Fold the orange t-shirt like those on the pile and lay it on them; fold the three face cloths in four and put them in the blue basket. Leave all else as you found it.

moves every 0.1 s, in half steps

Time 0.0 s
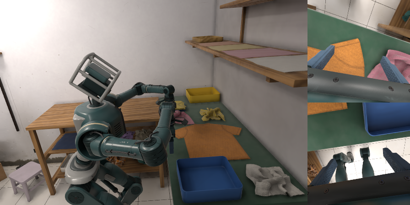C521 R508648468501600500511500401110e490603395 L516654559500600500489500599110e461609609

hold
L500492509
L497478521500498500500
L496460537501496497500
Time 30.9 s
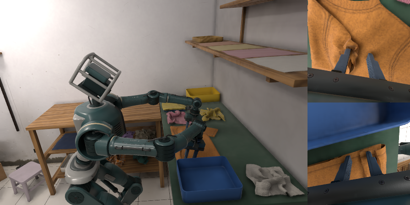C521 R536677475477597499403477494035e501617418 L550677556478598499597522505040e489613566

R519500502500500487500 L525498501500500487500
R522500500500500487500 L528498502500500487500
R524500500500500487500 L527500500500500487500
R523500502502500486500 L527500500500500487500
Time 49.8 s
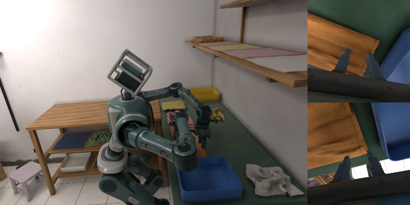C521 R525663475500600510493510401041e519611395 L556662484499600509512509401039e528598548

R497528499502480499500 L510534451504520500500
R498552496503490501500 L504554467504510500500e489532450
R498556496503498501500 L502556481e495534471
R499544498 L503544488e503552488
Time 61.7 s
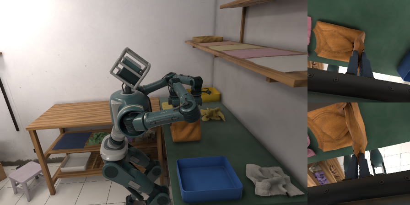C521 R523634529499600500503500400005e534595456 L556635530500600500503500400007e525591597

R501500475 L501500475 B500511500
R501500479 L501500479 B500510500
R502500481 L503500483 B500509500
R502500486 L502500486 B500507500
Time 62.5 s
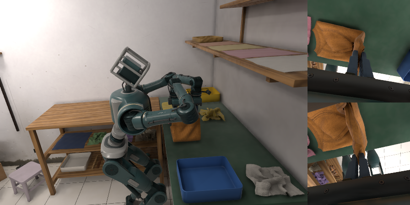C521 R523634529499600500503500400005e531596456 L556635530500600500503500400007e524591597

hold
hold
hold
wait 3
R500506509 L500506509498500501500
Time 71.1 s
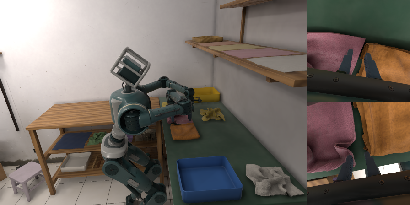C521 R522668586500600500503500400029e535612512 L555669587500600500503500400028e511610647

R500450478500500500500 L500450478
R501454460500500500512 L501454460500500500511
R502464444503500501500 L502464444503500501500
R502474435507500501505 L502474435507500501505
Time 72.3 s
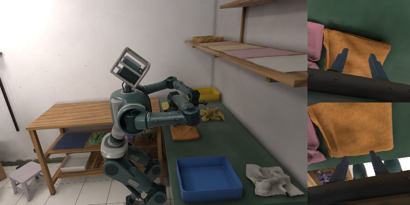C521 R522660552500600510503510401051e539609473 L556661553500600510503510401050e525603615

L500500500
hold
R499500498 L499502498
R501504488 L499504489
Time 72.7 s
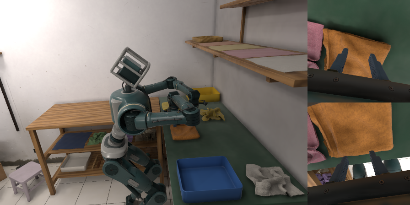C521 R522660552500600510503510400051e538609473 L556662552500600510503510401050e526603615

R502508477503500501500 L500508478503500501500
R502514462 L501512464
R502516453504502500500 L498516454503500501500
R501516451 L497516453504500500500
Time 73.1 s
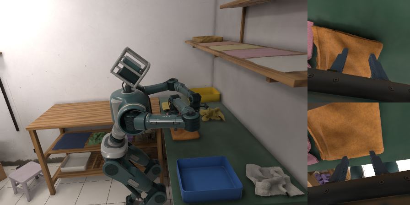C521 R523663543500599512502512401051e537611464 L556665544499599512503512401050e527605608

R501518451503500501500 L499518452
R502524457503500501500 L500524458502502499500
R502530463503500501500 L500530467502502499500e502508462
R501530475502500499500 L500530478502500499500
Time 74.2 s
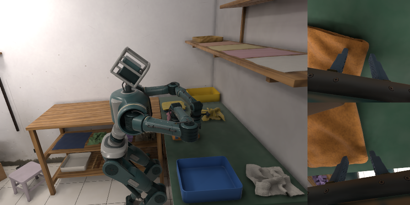C521 R523672533500599514502514401051e531617450 L556673535499599515502515401050e528609595

R500504500 L500504500
R502510499 L500510500
R502512499 L502512499
R500512500 L502512499
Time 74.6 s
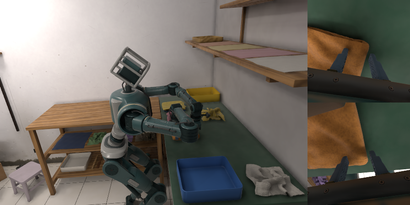C521 R524673533500599514502514401051e531618450 L556674535499599515502515401050e528610595

R500512500 L500512500
R501512502503498501500 L500512500
R503510501 L500510500502500499500
R502510499500500500500 L500510500
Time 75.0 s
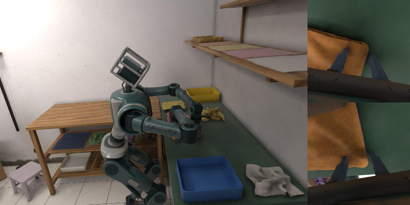C521 R524676533499599516503516401051e531620449 L556677535500599515502515401050e528611595

R500512500 L500512500
hold
R500502500
hold
hold
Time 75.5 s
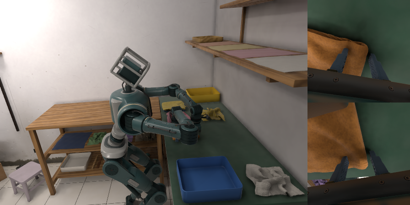C521 R524677533499599515503515401051e531621449 L556678535500599516502516401050e528612594

hold
L500502500
R500504500 L500504500
R500506500 L500506500
R500506500
R501506502 L501504502
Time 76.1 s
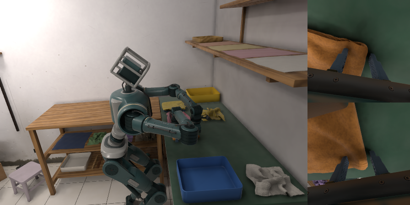C521 R524678533499599515503515401051e531621449 L556679535500599516502516401050e528612594

R501508502 L501504502
R500508500 L500506500
R500506500
hold
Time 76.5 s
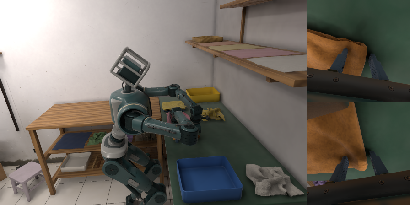C521 R524679533500599515503515401050e531621450 L556679535500599516502516401050e528612594

hold
R500506500500500500495 L501504502498500501495
R499506503
R500506504501500502495 L502504504500500500493
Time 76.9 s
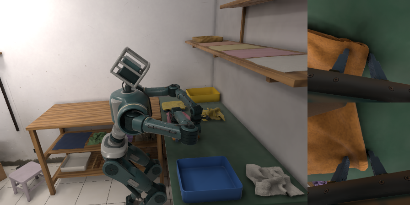C521 R524679533500599515503515401046e531621450 L556679535500599515502515401045e528613595

R500506504 L502506504
R499506503500500500492 L500506504498500501492
R498506505 L500506504
R499506503498500501496 L501506502498500501496
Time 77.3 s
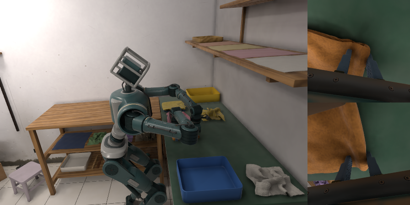C521 R524679535500599516503516401034e532622451 L556679536500599516503516401033e528612596

R499506503 L500506504
R499506503498500501494 L500506504498500501494
R500506504 L500506504
R500508504498500501494 L501506502498500501494
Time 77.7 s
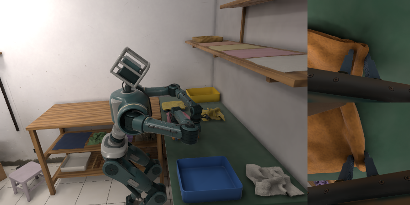C521 R524679536500599516503516401022e532622452 L556679537499599516503516401022e528612597

L502506504
R499508503498500501494 L501508506500500500494
R499506503 L501506506
R499508503498500501495 L501508506500500500493
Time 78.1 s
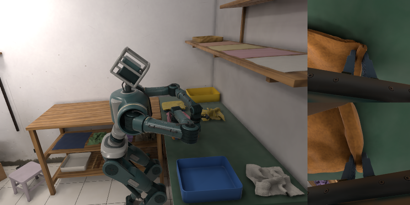C521 R524679537500599516503516401016e533622453 L556679538500599516503516401017e528612597

R499508503 L501508506
R499508503498500501494 L499508507500500500494
R498506505498500501494 L500508509500500500494
R499506507 L501508511
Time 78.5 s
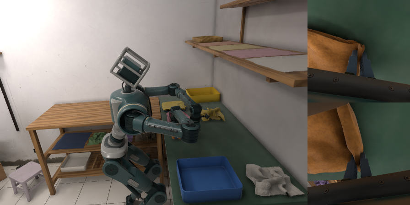C521 R524679538500599516503516401009e533622454 L556679539500599515503515401009e528612599

R499506507499500503500 L501508511
L500508509
L501508506
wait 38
L501506506
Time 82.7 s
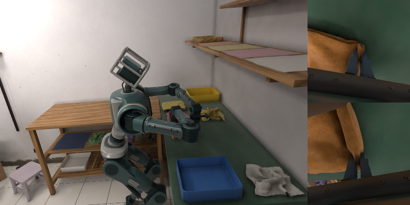C521 R524679538500599515502515401009e533622455 L556678539500599515503515401008e528612600

R499496507 L502498508
R499484512 L502488513
R499472516 L501474520500502500500
R500462518498500501500 L500464524498502501500
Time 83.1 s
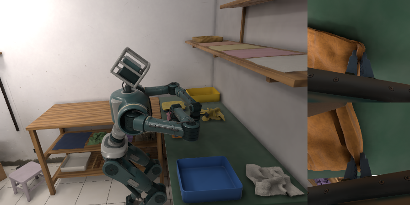C521 R524675540499599515502515401008e534620457 L556676542500599515502515401008e528610602

R499460525 L500462527498500501500
R499464531496500500500 L501466530497500499500
R500466533496500500500 L499468531496500500500
R500466533496500500500 L499466531496500500500
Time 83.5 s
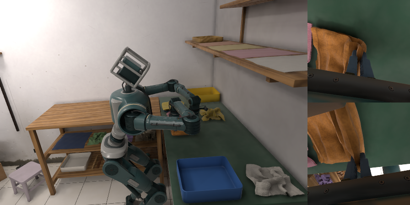C521 R524667546499599512502512401008e537615465 L556668548500599512502512401008e527607610

R499468531496500500500 L499466531496500500500
R498466534496500500500 L501468530e490478534
R498466534 L501468530496500502500
R499466531497500499500 L499468531496500500500
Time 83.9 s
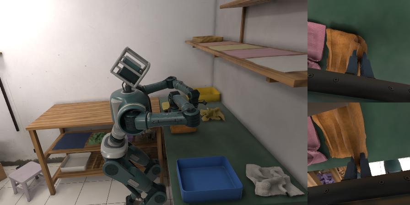C521 R523659553499600509502509400008e539610474 L555660555499600509502509400008e525602618

R499468531496500500500 L499468531496500500500
R498468534496500500500 L499466531496500500500
R500466533496500500500 L499466531496500500500
R499466531496498500500 L499468531
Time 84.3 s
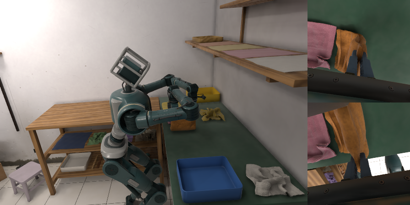C521 R523652560500600506502506400008e539605484 L555653562500600506502506400008e522600625

R499466531496498500500 L501466530496500500500
R499466531496500500500 L500466529
R500462527 L500464527496500500500
R500462522496500500500 L501462520496500500500
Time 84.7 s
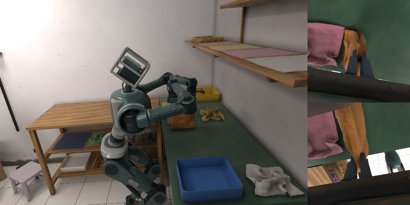C521 R523644567499600503503503400008e538600492 L555645568500600502502502400008e519598631

R500466518 L501468515e487482515
R500476513497500499500 L500476513498500501500
R500486504 L501486506
L501496502
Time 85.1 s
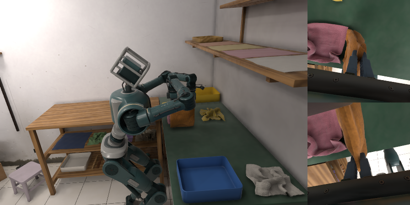C521 R523639570500600500503500400008e537597496 L555640571499600501502501400008e517595634

R500500500
hold
hold
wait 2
R500498500 L500498500
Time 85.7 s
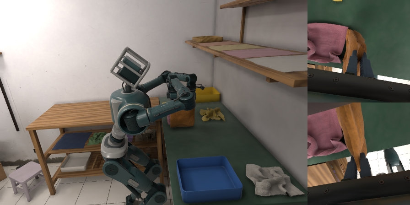C521 R523639570500600500503500400008e537597496 L555640571499600501502501400008e517595634

R500488500e500484500 L500488500e499488503
R500474500e500468500 L500474500e499472503
R500462500e500458500 L500460500e499460503
R500452500e498454501 L500452500e498454501
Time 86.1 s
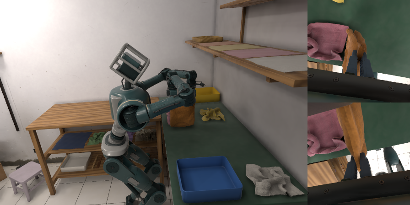C521 R523632570500600500503500400008e537591496 L555633571499600501502501400008e517590634

R500444500e498450501 L502446499e499452498
R499448498e498452501 L500448500e500454500
R499454498e498454501 L500452500e498456501
R500462500e499462503 L500462500e498462501
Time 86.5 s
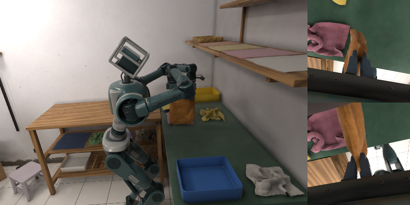C521 R523621570500600500503500400008e536580496 L555622571500600501502501400008e517580633

R500466500e501466502 L500466500e501466502
R500464500e501462502 L500464500e501462502
R500458500e500456500 L500458500e499456503
R500456500e500456500 L500458500e499456503
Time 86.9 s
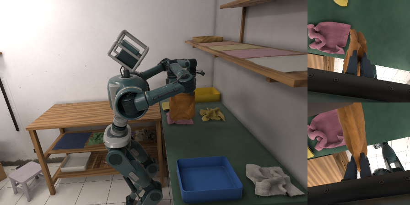C521 R523612570500600500503500400008e536572496 L555613571499600501502501400008e517571633

R500458500e500458500 L500458500e499458503
R500468500e501462502 L500466500e499462503
R500480500e500472500 L500480500e499472503
hold
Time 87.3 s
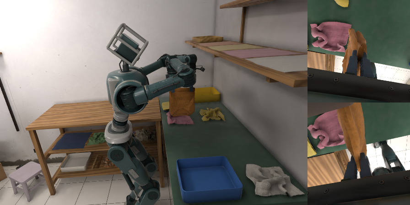C521 R523606570500600500503500400008e536564496 L555608571499600501502501400008e517563634

R500498500
L502498499
hold
L500498500
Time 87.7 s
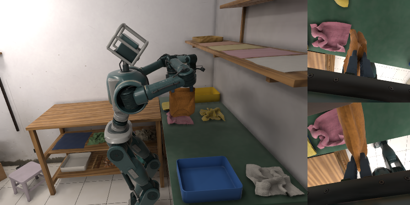C521 R523606570500600500503500400008e536564496 L555607571499600501502501400008e517563633

hold
hold
hold
hold
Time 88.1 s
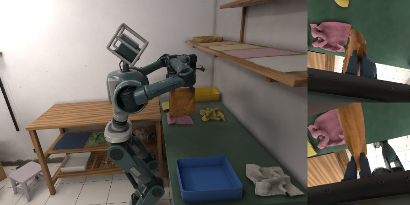C521 R523606570500600500503500400008e536564496 L555607571499600501502501400008e517563633

hold
hold
hold
hold
